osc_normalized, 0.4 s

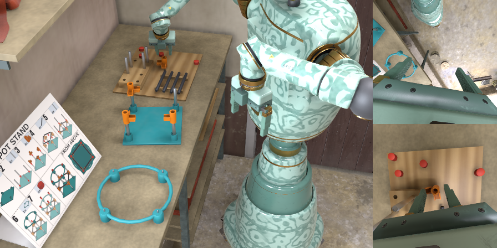R 272 -604 85, -13 -31 -94, -91 41 -1, 44. L 313 253 379, 0 0 -100, -23 97 0, 110. Base. Camera 807 1109 1228, -26 -71 -66, -93 37 -4

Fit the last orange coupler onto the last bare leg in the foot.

[0.019, 0.009, -0.140, 0.011, 0.008, 0.001, 0.19, 0.000, 0.000, 0.000, 0.000, 0.000, 0.000, -1.00, 0.000, 0.000, 0.000]
